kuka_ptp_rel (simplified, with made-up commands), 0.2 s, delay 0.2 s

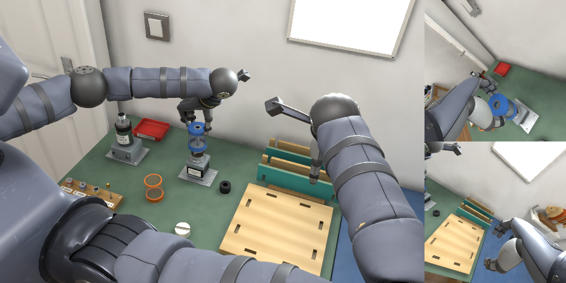R joints -2 107 13 118 89 -60 36, 475 -385 329, 0 0 -100, 100 -1 0, 56, tips 15 12 124, 24 83 125, 6 82 125, -10 40 66, -21 39 60. L joints 88 -11 -90 47 59 -113 126, 616 -12 196, 0 0 -100, -28 -96 0, 47, tips 16 -15 124, 24 -77 126, 6 -77 125, -11 -43 56, -22 -42 51. Torso joints 730. Base. Camera -115 -455 849, 68 37 -64, 49 -87 2

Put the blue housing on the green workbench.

R: PTP_REL {A1 -0.06, A2 0.06, A3 0.02, A4 0.10, A5 -0.06, A6 0.04, A7 0.15}
L: PTP_REL {A1 1.64, A2 3.56, A3 0.23, A4 4.67, A5 -0.61, A6 1.60, A7 -4.87}
L: GRIP(32.5)
L: SET_thumb({thumb_x 0.0, thumb_y -1.0, thumb_z -1.0})
L: SET_middle({middle_x 0.0, middle_y 1.2, middle_z 0.5})
